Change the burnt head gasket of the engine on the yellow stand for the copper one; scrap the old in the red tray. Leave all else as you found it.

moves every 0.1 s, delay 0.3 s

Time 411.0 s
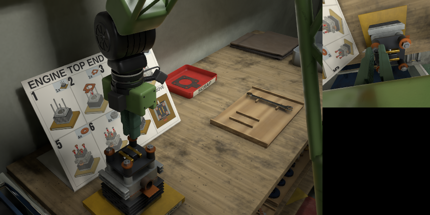C533 R484613394500600500573500432012e534470327

R501502500500541500500
R501502500500541499500
R501502500500541500500
R501502500500541500500
R501502500500539499500
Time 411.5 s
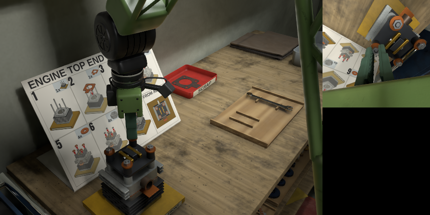C533 R484613395500600500505500400012e534470327

R501502500500526499500
hold
hold
hold
R500500500500500500500
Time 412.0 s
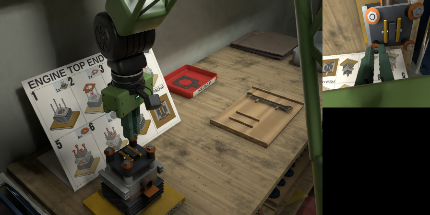C533 R484613395500600500441500419012e534470327

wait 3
R500500500500500500510
R500500500500500500507
hold
hold
R500500500500495500500
R500501500500480500500
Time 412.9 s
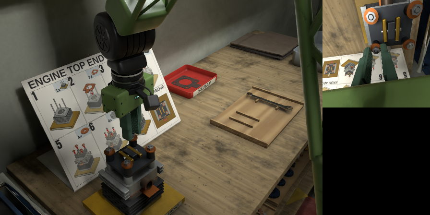C533 R484613395500600500441500420022e534470327

R501501500500466500500
R501501500500461500500
R500500500500460500500
R500500500500460500500
R500500500500460500500
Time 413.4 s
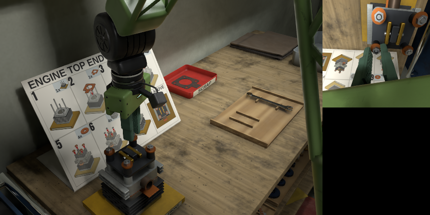C533 R484613395500600500465500406019e534470327

R500500500500459500500
R500500500500459500500
R500500500500460500500
R500500500500460500500
R500501500500460500500
